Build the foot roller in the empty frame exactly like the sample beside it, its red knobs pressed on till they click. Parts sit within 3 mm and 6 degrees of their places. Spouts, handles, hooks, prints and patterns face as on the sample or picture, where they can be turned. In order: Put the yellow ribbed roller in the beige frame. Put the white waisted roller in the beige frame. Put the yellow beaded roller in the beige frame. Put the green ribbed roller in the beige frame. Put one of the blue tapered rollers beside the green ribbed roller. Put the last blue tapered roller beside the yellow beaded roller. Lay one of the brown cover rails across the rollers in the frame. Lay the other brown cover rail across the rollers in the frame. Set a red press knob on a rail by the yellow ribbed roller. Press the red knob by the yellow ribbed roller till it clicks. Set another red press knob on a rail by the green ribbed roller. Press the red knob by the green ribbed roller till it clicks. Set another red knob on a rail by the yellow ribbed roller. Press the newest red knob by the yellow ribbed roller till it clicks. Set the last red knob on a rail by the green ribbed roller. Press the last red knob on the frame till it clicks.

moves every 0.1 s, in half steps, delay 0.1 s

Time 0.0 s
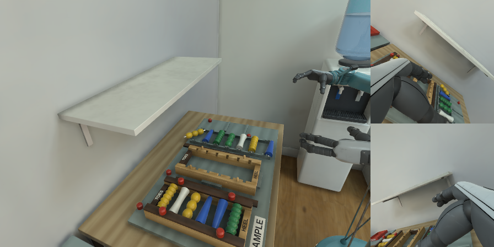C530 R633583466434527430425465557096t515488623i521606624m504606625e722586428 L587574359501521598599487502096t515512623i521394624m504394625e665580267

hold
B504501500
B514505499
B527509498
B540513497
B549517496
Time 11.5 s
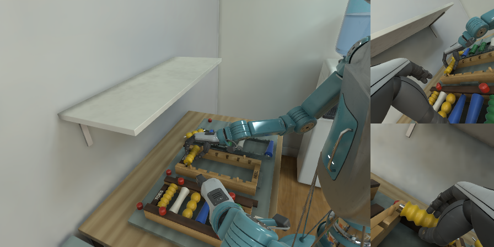C530 R499635420447585492420453537027t515526624i521568625m504568625e614609436 L512610339499590544539541417096t515512623i521394624m504394625e570570247

R500502500
R498504501
R498510501500502500500
R500512500
R502516499
R501516502
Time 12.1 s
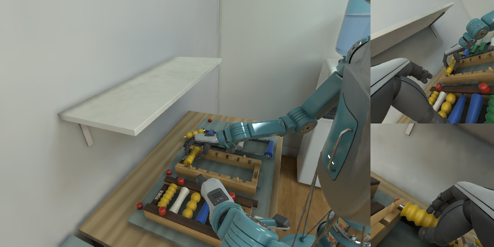C530 R499636420447585493420453538027t515526624i521568625m504568625e614609435 L512610339499590544539541417096t515512623i521394624m504394625e570570247

R500514500
R500508500
R500504500
hold
hold
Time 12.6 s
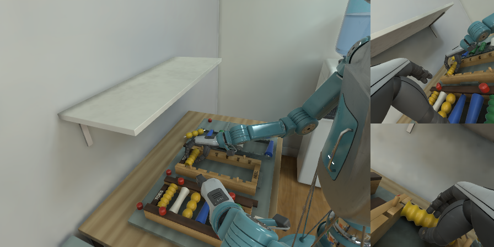C530 R499639420447584493420453538027t515526624i521568625m504568625e615610434 L512610339499590544539541417096t515512623i521394624m504394625e570570247

Rt501508498i500495499m500498499
Rt500499500i500499500m500499500
Ri500501500m500501500
Rt500499500i500502500m500502500
Rt500499500i500502500m500503500
hold
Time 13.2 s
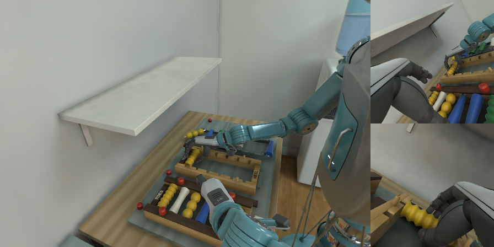C530 R499639420447585493420453538030t515524624i521569625m504569625e615610434 L512610339499590544539541417096t515512623i521394624m504394625e570570247

R502496499
R504488499
R508472497
R512450498499500498500
R523442505t500501500i500499500m500498500e508496531
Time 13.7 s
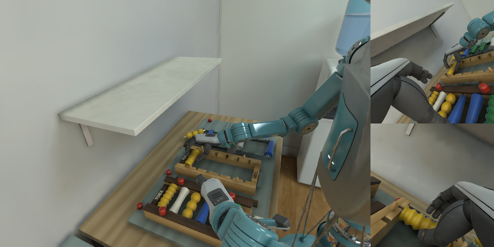C530 R500635420447585493420453538032t515523624i521570625m504571625e615610435 L512610339499590544539541417096t515512623i521394624m504394625e570570247

R539446516499500496500e520498540
R558462529496500495500
R579482539496500495500
R590494547498500494500
R595500550498498494500
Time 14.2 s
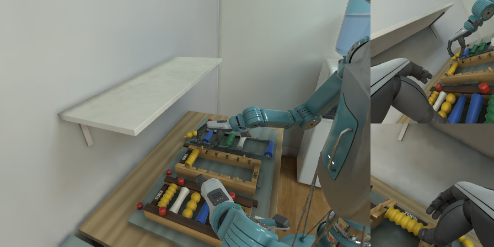C530 R515625426450586491418457539030t515524624i521569625m504569625e624611445 L512610339499590544539541417096t515512623i521394624m504394625e570570247

R595500550498498494500
R595502548498500494500e590484558
R595500548498500494500
R595500550496500495500
R593504549498500494500
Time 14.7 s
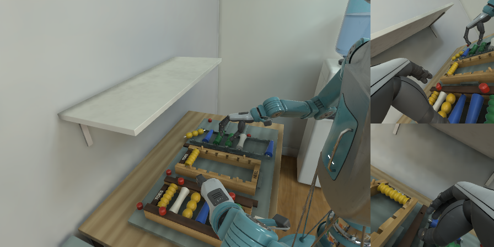C530 R541625439455588489416462539030t515524624i521569625m504569625e648608459 L512610339499590544539541417096t515512623i521394624m504394625e570570247

R587510544498500494500
R569522535498500494500
R546538524
R526544514
R510538505
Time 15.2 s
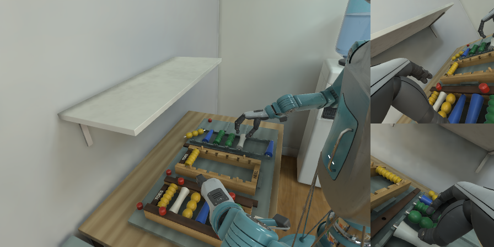C530 R560631448458590487415466539030t515524624i521569625m504569625e670598468 L512610339499590544539541417096t515512623i521394624m504394625e570570247

R503524501
R500512500
hold
hold
hold
R498504501
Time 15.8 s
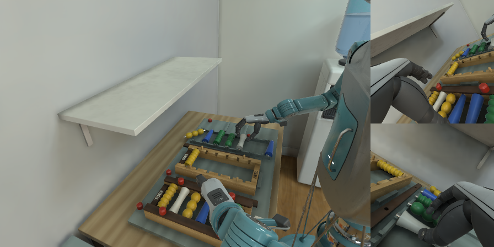C530 R560635448458590487415466539030t515524624i521569625m504569625e672599466 L512610339499590544539541417096t515512623i521394624m504394625e570570247

R496508501
R496516501
R496520501
R496524501
R496524501e495504498
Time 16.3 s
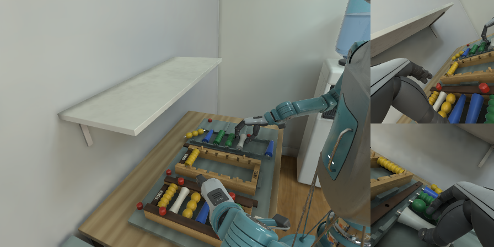C530 R560639449458590487415466539030t515524624i521569625m504569625e671600465 L512610339499590544539541417096t515512623i521394624m504394625e570570247

R498518501
R498510501
R498506501
hold
R500500500
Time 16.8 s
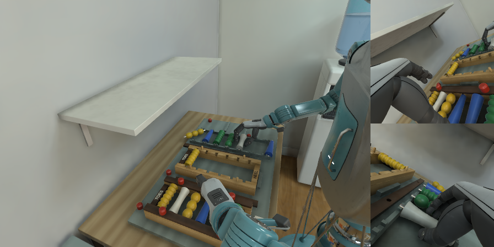C530 R559642449458590487415466539030t515524624i521569625m504569625e671601464 L512610339499590544539541417096t515512623i521394624m504394625e570570247

Rt500503500i500497500m500498500
Rt500505500i500495500m500495500
Rt500505500i500495500
Rt500505500i500495500m500495500
Rt500504500i500494500m500495500
Rt500500499i500499500m500499500
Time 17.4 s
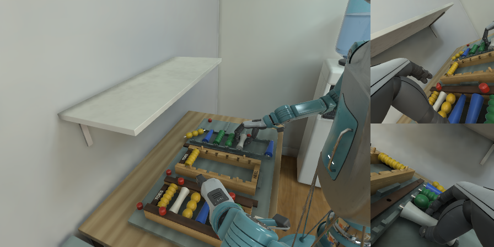C530 R559642449458590487415466539021t515529625i521565626m504564625e671601464 L512610339499590544539541417096t515512623i521394624m504394625e570570247

Rt501506498i500496498m500499499
Rt501512496i500493497m500498498
R500498500t502516496i500491497m500496498
R500490500
R500478500
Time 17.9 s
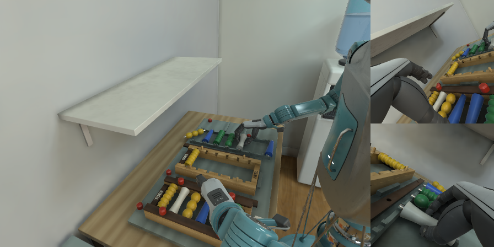C530 R559642449458590487415466539018t515530624i521563625m504563625e671601464 L512610339499590544539541417096t515512623i521394624m504394625e570570247

R497454499t501513496
R492434494i499491497
R473436482501500502500
R450448466501500504500
R428470451501500504500
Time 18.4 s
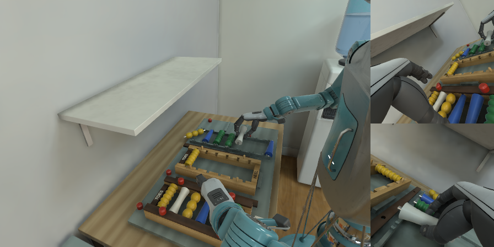C530 R556630447457590487415465539017t515531624i521563625m504563625e667599467 L512610339499590544539541417096t515512623i521394624m504394625e570570247

R414486441
R408494434501500504500e397540447
R405494433
R406496435501500504500
R406496437501498504500
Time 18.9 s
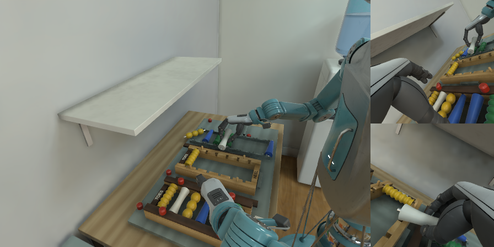C530 R534625432455589489416462539017t515531624i521563625m504563625e642610455 L512610339499590544539541417096t515512623i521394624m504394625e570570247

R411500438501498504500e412502446
R419506441501500504500e418488465
R439524458e443488475
R461540473501500502500e471496476
R483544487
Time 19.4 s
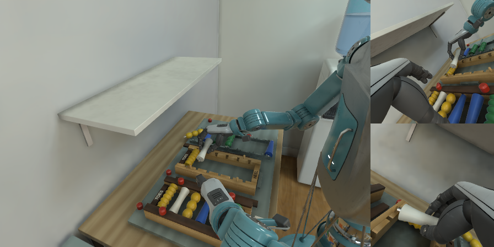C530 R512627417453588490417460538017t515531624i521563625m504563625e620610443 L512610339499590544539541417096t515512623i521394624m504394625e570570247

R495536498
R501522502
hold
hold
hold
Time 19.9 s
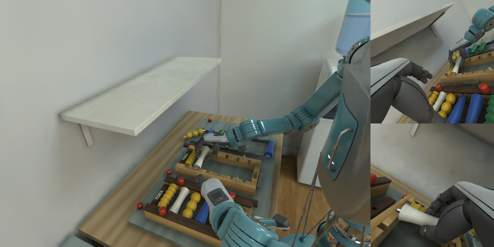C530 R509634415453587490417459538017t514531624i521563625m504563625e620611440 L512610339499590544539541417096t515512623i521394624m504394625e570570247

hold
R501502502496500501500
R501502502491500503500
R501506504486498507500
R502508506482496508500t503513497
R502512506480496509500
R502512506482498508500
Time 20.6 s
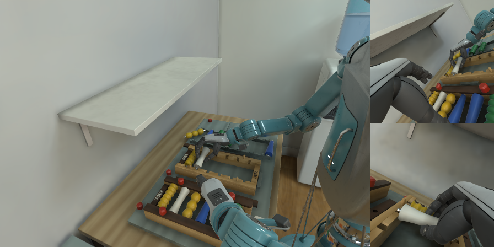C530 R509636416449584481418460541017t515531624i521563625m504563625e622611441 L512610339499590544539541417096t515512623i521394624m504394625e570570247

R501516502487500506500
R500516500
R500514500498500501500
R500510500
R500504500
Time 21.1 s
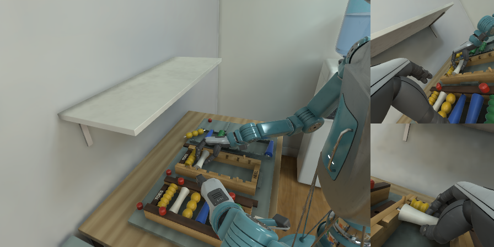C530 R509639416446579472420460544017t515531624i521563625m504563625e625612441 L512610339499590544539541417096t515512623i521394624m504394625e570570247

R500502500
hold
hold
hold
Rt501506498i500495499m500498499
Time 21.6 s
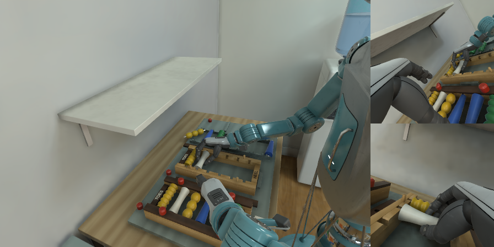C530 R510640416446579472420460544017t515531624i521563625m504563625e625612440 L512610339499590544539541417096t515512623i521394624m504394625e570570247

Rt501500500i500499500m500501500
Rt500499500i500501500
Rt500499500i500502500m500502500
Rt500498500i500502500m500503500
Ri500503500m500504500
